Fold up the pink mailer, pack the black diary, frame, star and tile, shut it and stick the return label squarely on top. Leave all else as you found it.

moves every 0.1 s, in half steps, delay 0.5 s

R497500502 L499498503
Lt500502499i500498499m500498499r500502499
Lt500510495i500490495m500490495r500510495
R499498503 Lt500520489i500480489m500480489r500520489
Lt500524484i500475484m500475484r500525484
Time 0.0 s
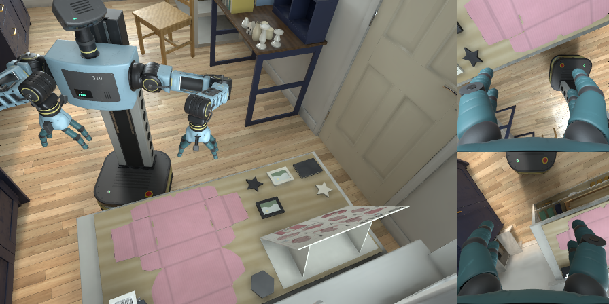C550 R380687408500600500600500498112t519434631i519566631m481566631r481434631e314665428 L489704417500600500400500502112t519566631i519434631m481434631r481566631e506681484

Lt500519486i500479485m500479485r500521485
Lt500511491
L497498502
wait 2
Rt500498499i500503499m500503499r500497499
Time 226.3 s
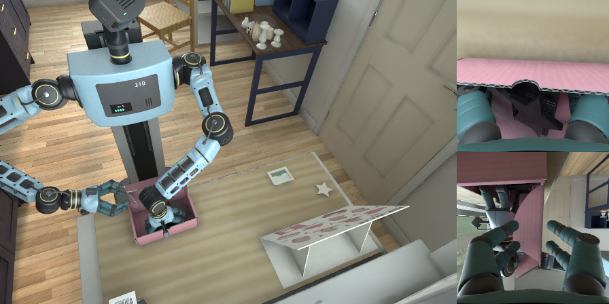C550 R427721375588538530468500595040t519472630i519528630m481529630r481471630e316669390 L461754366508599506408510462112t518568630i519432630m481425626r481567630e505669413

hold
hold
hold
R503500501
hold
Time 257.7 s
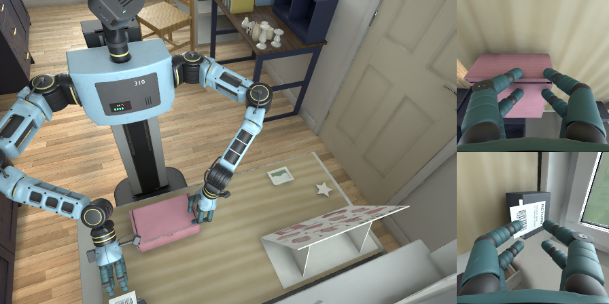C550 R439722305525571434527430434028t519478631i519522631m481522631r481478631e355663362 L490739371467593485539499408030t519523631i519477631m481477631r481522631e540660443

R499584491 Lm500498501
R500564496
R502538492 Lr500504502
R506518484t500502500i500498500m500498500r500502500
R506504484i500496499m500496499r500504499
R505496490t500501500i500499500m500499500r500501500
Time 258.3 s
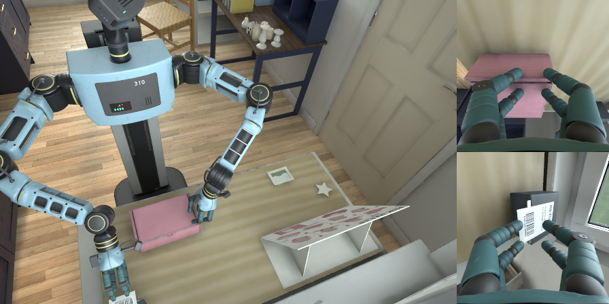C550 R439732304525571434526429434028t519478631i519522631m481522631r481478631e357667362 L490739371467593485539499408030t519523631i519477631m481477631r481522631e540659443

R503494493t500504500i500496500m500496500r500504500 Lr500505501
R502494496t500504501r500504501
R501494497t500504500i500496500m500496500 Lm500497501
R502492499t500505500i500496500m500496500r500505500 Lm500497501
R502492499t500506500i500496501m500496501r500505500
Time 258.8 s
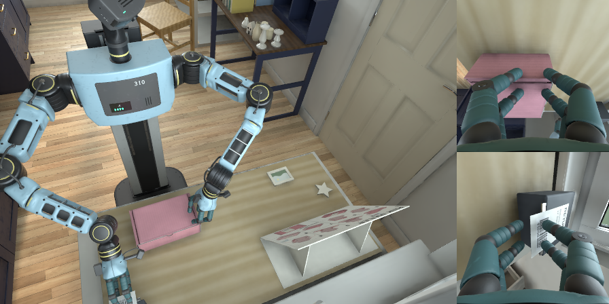C550 R440740301525571434526429434025t519479631i519521631m481520631r481479631e360671362 L490739371467593485539499408030t519523631i519477631m481477631r481522631e540659443

R502494499i500496501m500496501r500506500
R502496499t500505500i500496500m500496500r500505500 Lm500496501r500505502
R502496499t500506500i500494500m500494500r500505500
R502488496t500506500i500494500m500494500r500506500
R503474493t500505500i500495500m500495500r500505500 Lm500496501
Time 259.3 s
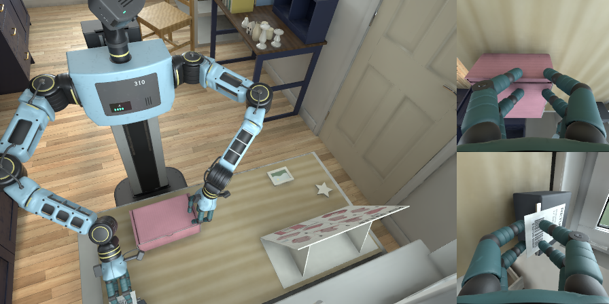C550 R440739300525571434526429434016t519484631i519516631m481516631r481484631e361670362 L490739371467593485539499408030t519523631i519477631m481478631r481523631e540659442

R506458487i500499500m500494500r500505500
R507450481t500505497i500492496m500492496r500507496
R511438472t500510494i500483491m500484491r500515492 Lm500496501
R514426463t500515491i500476486m500477485r500522486
R516416462m500478487 Lr500506502
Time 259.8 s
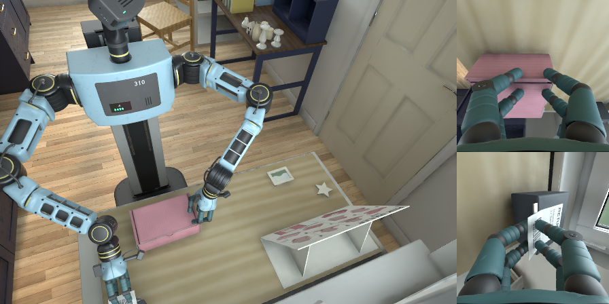C550 R440737300525571434526429434001t519493631i519510631m481510631r481491631e361669362 L490739371467593485539499408030t519523631i519477631m481478631r481523631e540659442

R515410464 Lm500495502
R512414474
R507424481t500513493i500479488r500520488
R505448492
Lr500504502
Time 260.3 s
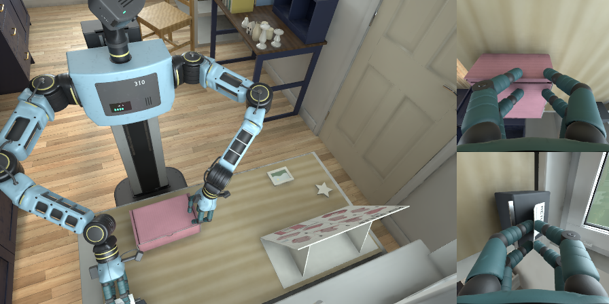C550 R442726295525571434526429434000t519496630i519507631m481506631r481494631e361664361 L490739371467593485539499408030t519523631i519477631m481477631r481522631e540659443

R500490500 Lr500498499
Lr500496499
Lr500495498
Lr500497499
hold
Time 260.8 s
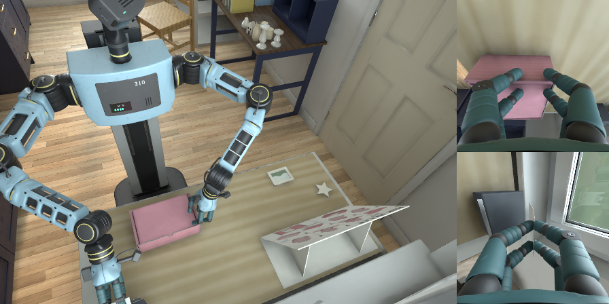C550 R444709290525571434526429434000t519496630i519507630m481506630r481495630e363657360 L490740371467593486539500408030t519523631i519477631m481477631r481526632e540660442

hold
R500500500
hold
hold
hold
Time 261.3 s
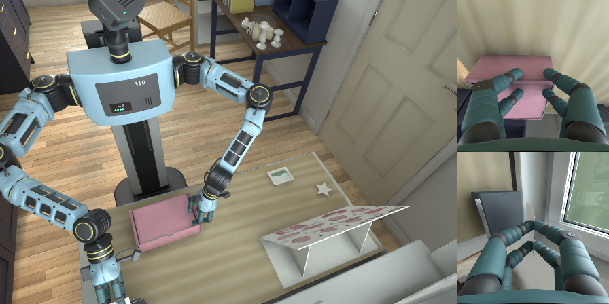C550 R444708289525571434526429434000t519496630i519507630m481506630r481495630e363657360 L490740371467594487539501408030t519523631i519477631m481477631r481523631e539660442

R507498522514516489500
R515496545530536476500 L499512503
R525494572546560464500
R530492588557578459500 Lm500494503
R534490599561590459500
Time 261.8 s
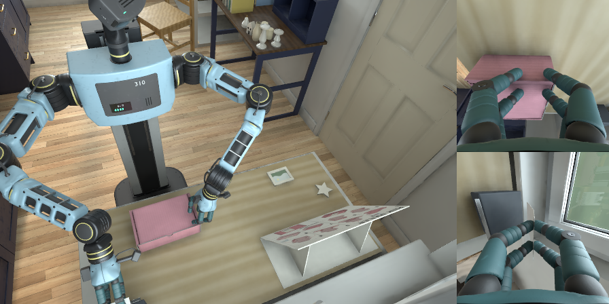C550 R444708289525571434526429434000t519496630i519507630m481506630r481495630e363657360 L490740371467594487539501408030t519523631i519477631m481477631r481523631e539660442

R537490602564598462500
R536490605561602469500
R533494604559606474500e557498500
R532496606555608482500
R531498604555612489500
